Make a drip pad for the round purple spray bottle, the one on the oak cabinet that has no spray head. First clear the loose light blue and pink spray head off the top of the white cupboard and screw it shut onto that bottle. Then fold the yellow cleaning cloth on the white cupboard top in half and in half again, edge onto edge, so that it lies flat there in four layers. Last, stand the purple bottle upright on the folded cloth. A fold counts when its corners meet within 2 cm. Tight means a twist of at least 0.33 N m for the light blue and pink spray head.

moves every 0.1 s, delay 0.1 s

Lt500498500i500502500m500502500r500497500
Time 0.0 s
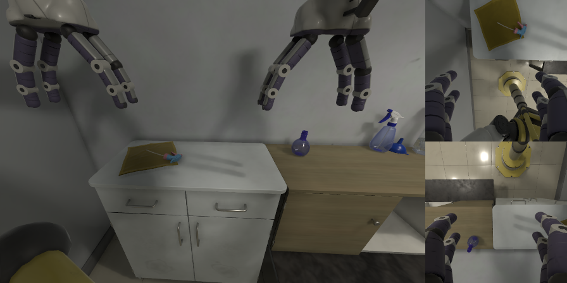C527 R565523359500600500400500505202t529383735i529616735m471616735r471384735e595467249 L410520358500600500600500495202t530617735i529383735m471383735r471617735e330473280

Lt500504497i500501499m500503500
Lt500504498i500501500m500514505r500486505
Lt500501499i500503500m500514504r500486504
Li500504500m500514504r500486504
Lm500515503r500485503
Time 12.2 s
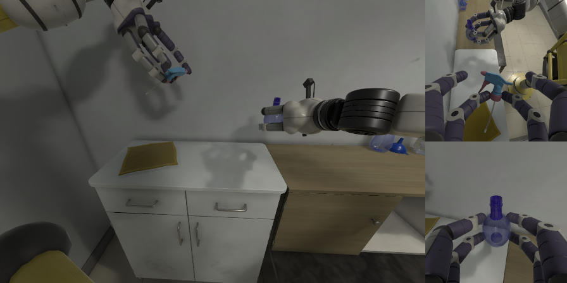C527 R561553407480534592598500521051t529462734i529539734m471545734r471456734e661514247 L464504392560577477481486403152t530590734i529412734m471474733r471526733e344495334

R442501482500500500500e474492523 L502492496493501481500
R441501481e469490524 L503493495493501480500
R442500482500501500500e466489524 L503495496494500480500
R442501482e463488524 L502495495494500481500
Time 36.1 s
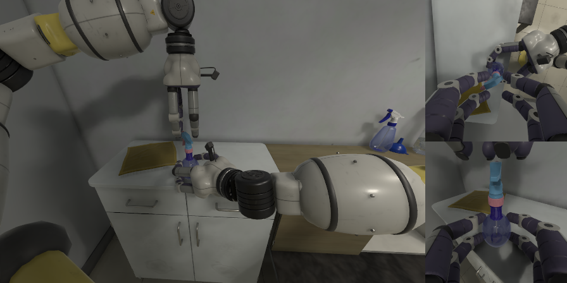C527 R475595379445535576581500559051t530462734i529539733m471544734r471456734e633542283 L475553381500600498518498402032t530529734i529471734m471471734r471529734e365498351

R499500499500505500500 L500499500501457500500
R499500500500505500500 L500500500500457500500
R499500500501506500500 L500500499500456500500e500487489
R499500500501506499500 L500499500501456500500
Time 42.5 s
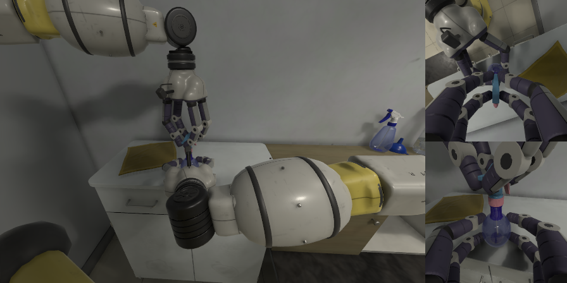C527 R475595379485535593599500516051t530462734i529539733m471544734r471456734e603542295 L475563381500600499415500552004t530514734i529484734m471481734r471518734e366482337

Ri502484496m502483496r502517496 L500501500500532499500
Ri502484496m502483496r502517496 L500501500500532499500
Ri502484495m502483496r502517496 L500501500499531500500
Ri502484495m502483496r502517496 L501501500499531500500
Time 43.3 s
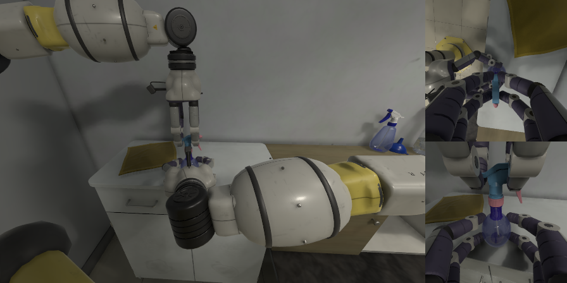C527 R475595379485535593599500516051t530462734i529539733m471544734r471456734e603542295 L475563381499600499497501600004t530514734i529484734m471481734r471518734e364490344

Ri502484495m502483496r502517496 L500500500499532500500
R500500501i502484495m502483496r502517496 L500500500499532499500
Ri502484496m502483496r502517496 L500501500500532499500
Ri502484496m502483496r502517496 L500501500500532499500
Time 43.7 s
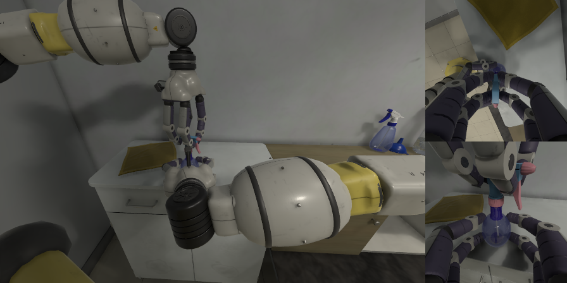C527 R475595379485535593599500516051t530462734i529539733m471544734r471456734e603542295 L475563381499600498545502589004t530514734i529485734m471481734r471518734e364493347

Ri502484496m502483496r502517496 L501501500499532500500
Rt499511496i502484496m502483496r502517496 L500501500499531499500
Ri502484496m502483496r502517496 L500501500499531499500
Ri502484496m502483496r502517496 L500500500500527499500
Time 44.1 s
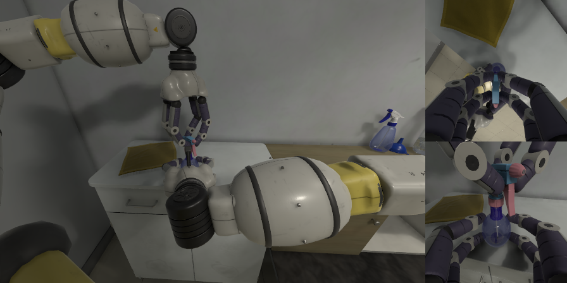C527 R475595379485535593599500516051t530462734i529539733m471544734r471456734e603542295 L475563381499600499582501557003t530514734i529485734m471481734r471518734e364497349

R500500500500500500500i502484496m502483496r502517496 L500501500500519500500
R500500500i502484496m502483496r502517496 L500500499499514500500
Ri502484496m502483496r502517496 L500500500499513499500
Rt500511497i502484496m502483496r502517496 L500501501499513499500
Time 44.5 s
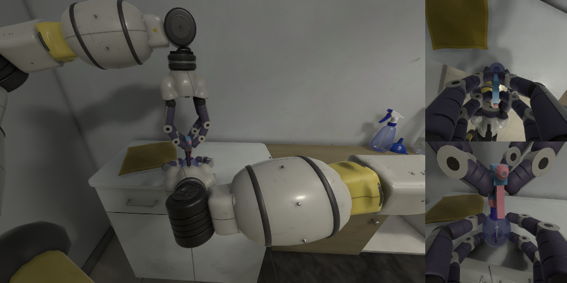C527 R475595379485535592599500516051t529462733i529539733m471544734r471456734e603542295 L475563381499600499596501527003t530514734i529485734m471481734r471518734e364498350

Ri502484496m502483496r502517496 L500501500499513500500
Ri502484496m502483496r502517496 L500501500499513500500
Ri502484496m502483496r502517496 L500501500499513500500
Ri502484496m502483496r502517496 L500501500499513499500
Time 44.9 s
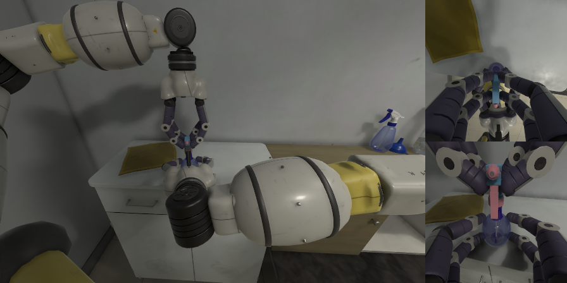C527 R475595379485535592599500516051t529462733i529539733m471544734r471456734e603542295 L475563381499600499600501506003t530514734i529485734m471481734r471518734e364500351

Ri502484496m502483496r502517496 L500501500500513499500
Ri502484496m502483496r502517496 L500500500500513500500
Ri502484496m502483496r502517496 L500500500499513500500
Ri502484496m502483496r502517496 L500501500499514500500
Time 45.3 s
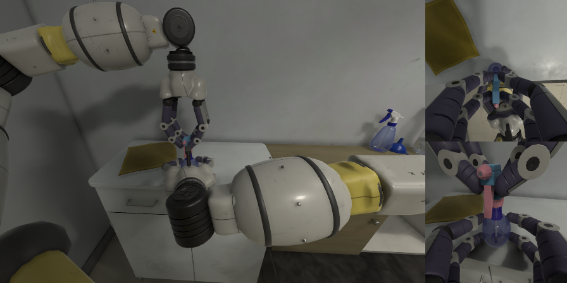C527 R475595379485535592599500516051t529462733i529539733m471544734r471456734e603542295 L475563381500600499599500486003t530513734i529484734m471482734r471519734e363501352

Ri502484496m502483496r502517496 L500501500499514500500
Ri502485496m502483496r502517496 L500501499499514500500
Ri502485496m502483496r502517496 L500500500499514500500
Ri502485496m502483497r502517496 L500500500500512500500
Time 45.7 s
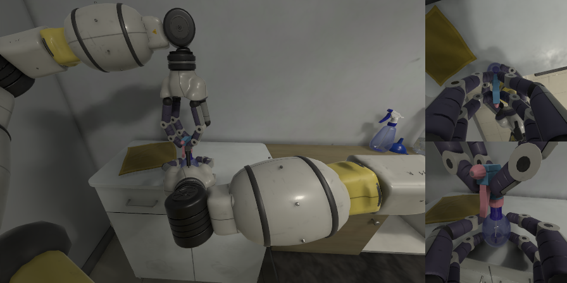C527 R475595379486535593599500515051t529462734i529538733m471544734r471456734e602542295 L475563381500600499594500466003t530512734i529483734m471482734r471520734e363502353

Ri502485496m502484497r502518496 L500501500500508500500
Ri502485496m502484497r502518496 L500501500499506500500
R500500500500500500500i502485496m502484497r502518496 L500500500500500500500
Ri502485496m502484496r502518495
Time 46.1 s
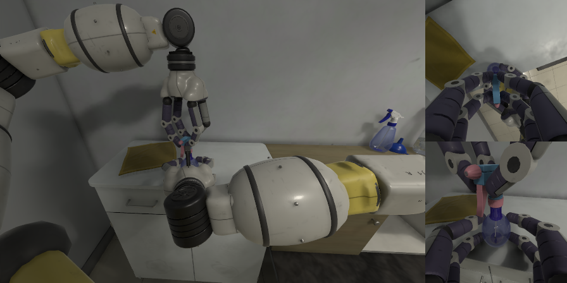C527 R475595379486535593599500515050t529462734i529538733m471544733r471455734e602542296 L475563381500600499589499455003t530512734i529483734m471483733r471520734e363503353

Ri502485496m502484496r502518495 Li500518492m500512495r500484494
Ri502485496m502484496r502518495
Ri502485496m502484497r502518496
Ri502485496m502484497r502518496 Lt500492496i500516493m500511495
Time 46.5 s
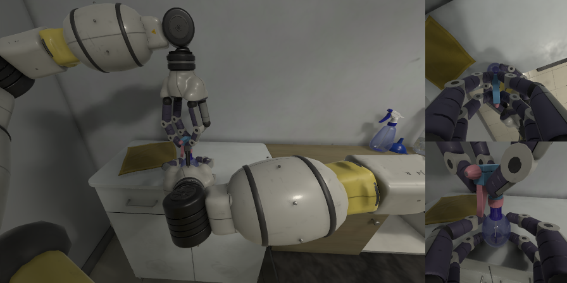C527 R475595379487535593599500514050t529462734i529538733m471544733r471456734e602542296 L475563380500600499590500457003t530513734i529484734m471483734r471520734e363503353

Ri502485496m502484497r502518496 Lt500496498i500508497m500505498r500493498
Ri502485496m502484496r502518495 Lt500501500i500500501m500499500r500501500
Ri502485496m502484496r502518495 Lt500502500i500498500m500498500r500502500
Ri502485496m502484496r502518495 Lt500504500i500496500m500496500r500504500
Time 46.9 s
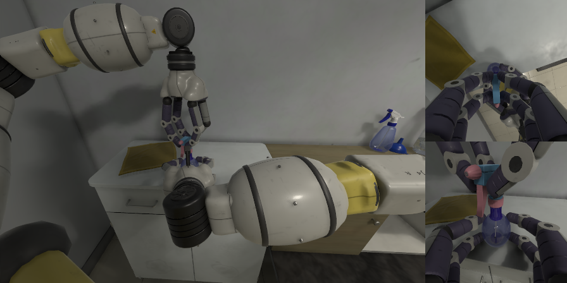C527 R475595379487535593599500514050t529462734i529538733m471544734r471456734e602542296 L475563381500600499590500457006t530514734i529482735m471482734r471521735e363503353

Ri502485496m502483497r502518496 Lt500513500i500490499m500489500r500510500
Ri502485496m502483496r502518496 Li500489500m500491501r500511500
Ri502485496m502483496r502518496 Li500494500m500495501r500504500
Ri502485496m502483496r502517496 Lr500498500
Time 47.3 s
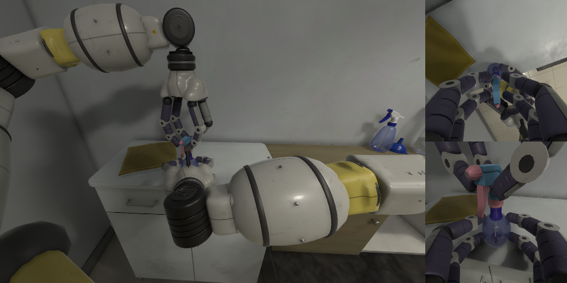C527 R475595379486535593599500515050t529462734i529538733m471544734r471456734e602542295 L475563381500600499590500457029t530526734i529472734m471472734r471531735e363503353

Ri502485496m502483496r502517496
Ri502485496m502483496r502517496
Ri502485496m502483496r502518496
Ri502485496m502483496r502518496
Ri502485496m502483496r502518496
Ri502485496m502483496r502518496 L500496500
Ri502485496m502483496r502518496 L500489500
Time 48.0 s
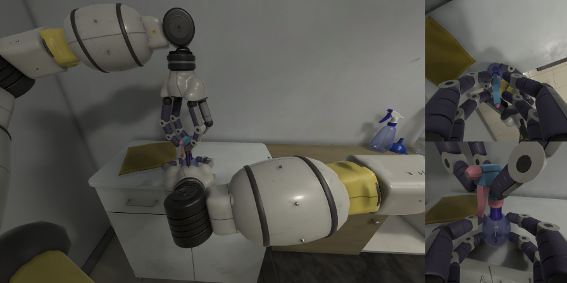C527 R475595379486535593599500515050t529462734i529538733m471544734r471456734e602542295 L475563381500600499590500457030t530527734i529472734m471472735r471528735e363503353

Ri502485496m502483496r502518496 L500480501
Ri502485496m502483496r502518496 L499472502e505492497
Ri502485496m502483496r502518496 L496478506500498500500
Ri502485496m502483496r502518496 L492492512500495500500
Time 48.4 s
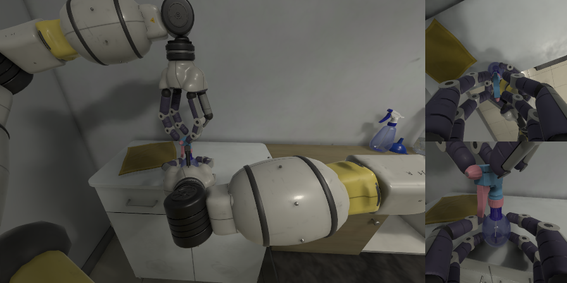C527 R475595379486535593599500515050t529462734i529538733m471544734r471456734e602542295 L475555381500600499590499457030t530527734i529472734m471472735r471528735e364500352

Ri502485496m502483496r502518496 L489502516500488501500
R501500500i502485496m502483496r502518496 L488504517500481501500
R503500500i502485496m502483496r502518496 L488506517501473501500e493501497
R505499500i502485496m502483496r502518495 L487509518501465500500e492501496
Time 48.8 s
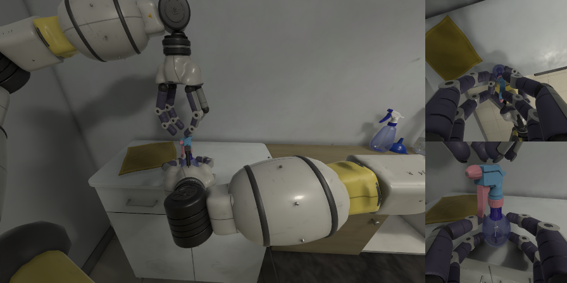C527 R475595379486535593599500515050t529462734i529538733m471544734r471456734e602542295 L471554387500600498596500473030t530527734i529472734m471472735r471528735e363499351

R507499500i502485496m502483496r502518495 L486513519501459500500e491499495
R509498499i502486496m502484497r502518496 L486517520501456501500e492498495
R510498500i502485496m502483497r502518496 L487515519501456501500e494497494
R512498500i502485496m502483496r502518496 L487513518501456501500e494497494
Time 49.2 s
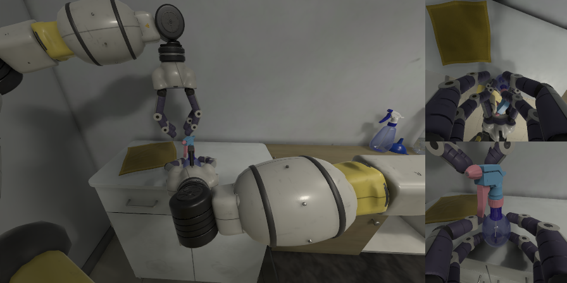C527 R478595379486535593599500515050t529462734i529538733m471544734r471456734e605541294 L465559395500600498595500532030t530527734i529472734m471472735r471528734e360500349

R513498499i502485496m502483496r502517496 L486513518501455501500e494497494
R514497499i502485496m502483496r502518496 L487513518501456501500e495497495
R516497499i502485496m502483496r502518496 L487513518501456501500e496497495
R516497500i502485496m502483496r502518496 L487512519501456501500e496496495
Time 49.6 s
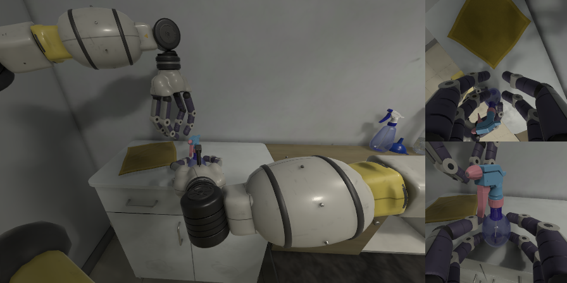C527 R483594379486535593599500515050t529462734i529538733m471544734r471456734e611541293 L459565403500600498552501585030t530527734i529472734m471472735r471528735e358498347

R517498500i502485496m502483496r502518496 L486513518501456501500e497496495
R519497500i502485496m502483496r502518495 L486513518501455501500e498496495
R520497499i502485496m502483496r502518495 L487513518501455501500e499496495
R519496499i502485496m502483496r502518496 L487513519501455501500e500495496
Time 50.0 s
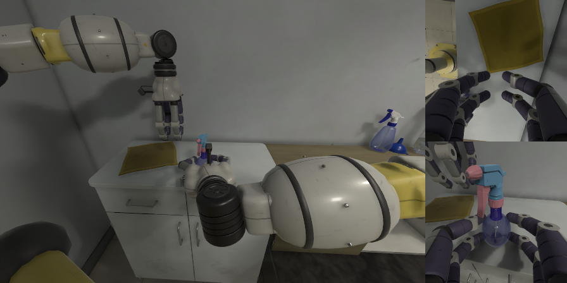C527 R491592379486535593599500515050t529462734i529538733m471544734r471456734e618540290 L453570411500600498486502599030t530527734i529472734m471472735r471528735e357497345

R519496499i502485496m502483496r502517496 L488513517501456501500e500494496
R519497500i502485496m502483496r502517496 L488514517502456501500e501494496
R520497499i502485496m502483496r502518496 L489514516502456501500e502494496
R519497499i502485496m502483496r502518496 L490514515501457500500
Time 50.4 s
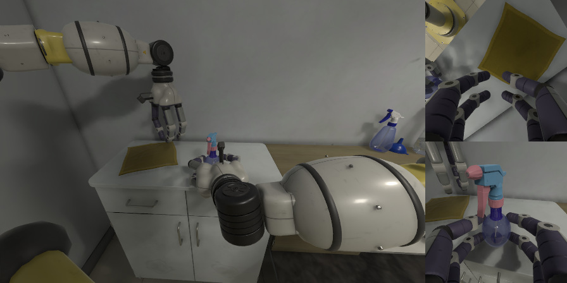C527 R499591378486535593599500515050t529462733i529538733m471544734r471456734e627539286 L448577419500600499425501567030t530527734i529472734m471472735r471528735e358495344

R519496500i502485496m502483496r502518496 L490515513501457500500
R517497499i502485496m502483496r502518495 L492516510501458500500e505493497
R516497499i502485496m502483496r502518495 L494515508501464500500e504495498
R516497500i502485496m502483496r502518496 L494515508501469501500e504496499
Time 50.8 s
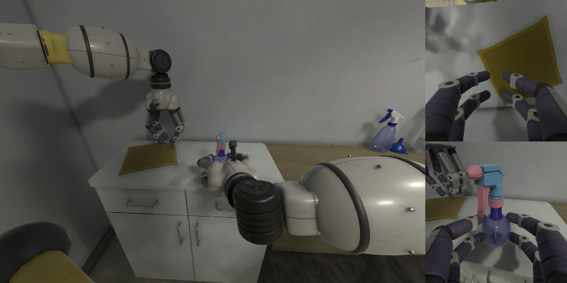C527 R507590378486535593599500515050t529462733i529538733m471544734r471456734e634538281 L444583425500600499400501507030t530527734i529472734m471472735r471528735e360492343

R515497500i502485496m502483496r502518496 L495515506501478501500
R514498499i502485496m502483496r502518496 L498515504501485500500
R512498499i502485496m502483496r502518495 L498514502500492500500
R510498500i502485496m502483496r502518495 L499513502
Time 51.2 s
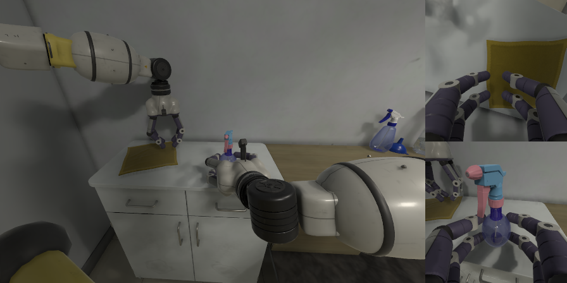C527 R514588377486535593599500515050t529462733i529538733m471544734r471456734e640538277 L442590428500600500405500470030t530527734i529472734m471472735r471528735e361491343

R509498501i502485496m502483496r502518496 L499512502
R506499500i502485496m502483496r502518496 L499510501
R504499499i502485496m502483496r502518496 L499508500
R503500500i502485496m502483496r502518495 L500507500
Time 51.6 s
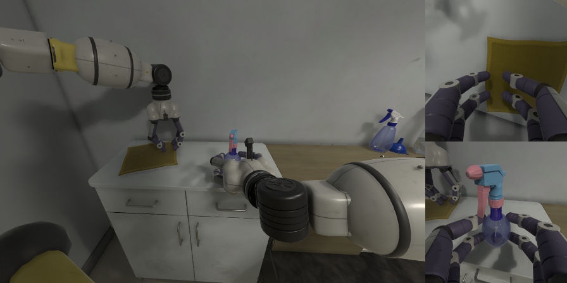C527 R518588377486535593599500515050t529462733i529538733m471544734r471456734e644538275 L441595428500600500405500467030t530527734i529472734m471472735r471528735e362492344

R502500500i502485496m502483496r502518495 L500505500
Ri502485496m502483496r502518495
Ri502485496m502483496r502518496
Ri502485496m502483496r502518496
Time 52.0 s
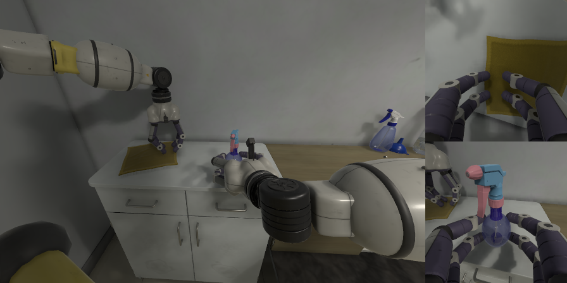C527 R519588377486535593599500515050t529462733i529538733m471544734r471456734e644538274 L441597428500600500405500468030t530527734i529472734m471472735r471528735e362492344

Ri502485496m502483496r502518496
Ri502485496m502483496r502518495 L501501500
Ri502485496m502483496r502518495 L503503500
Ri502485496m502483496r502518495 L504504501501500500500
Ri502485496m502483496r502518496 L503504501
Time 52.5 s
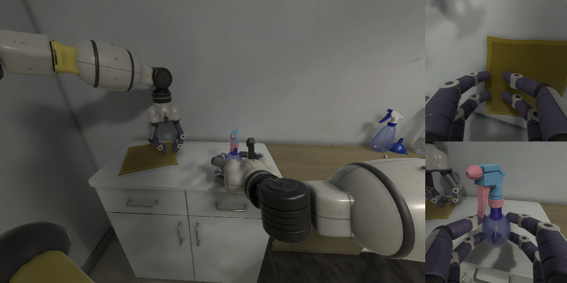C527 R519588377486535593599500515050t529462733i529538733m471544734r471456734e644538274 L442598428500600500405500468030t530527734i529472734m471472735r471528735e362492345

Ri502485496m502483496r502518496 L501504500
Ri502485496m502483496r502518496 L500504500
Ri502485496m502483496r502518495 L500504500
Ri502485496m502483496r502518495 L500504500
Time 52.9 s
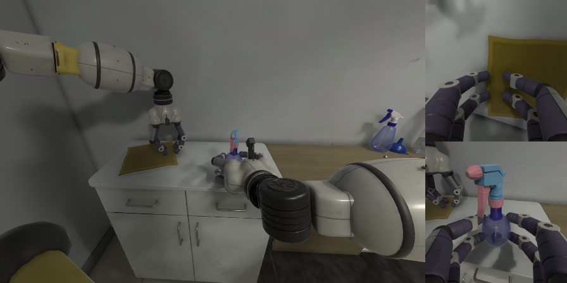C527 R519588377486535593599500515050t529462733i529538733m471544734r471456734e644538274 L442600429500600501405500468030t530527734i529472734m471472735r471528735e362493345

Ri502485496m502483496r502518495 L500500500t500501501
Ri502485496m502483496r502518496 Li500500501
Ri502485496m502483496r502518496
Ri502485496m502483496r502518496
